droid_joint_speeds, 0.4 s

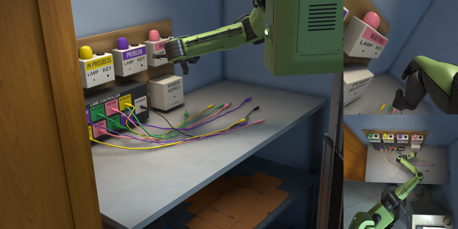R joints -13 65 99 -113 113, 292 -648 1037, -16 -51 -84, -34 -78 53, 17, tips 17 25 106, 17 69 108, 6 44 74, -10 40 66. Torso joints 809. Base. Camera 339 946 1455, 2 -93 -36, -100 0 -6

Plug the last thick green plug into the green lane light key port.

[0.01, 0.00, 0.00, -0.01, 0.00, 0.83, 0.000, 0.000, 0.000, 0.000, 0.000, 0.000, 0.000, 0.000, 0.000, 0.000, 0.000, 0.000, 0.000, 0.000, 0.000, -0.076]
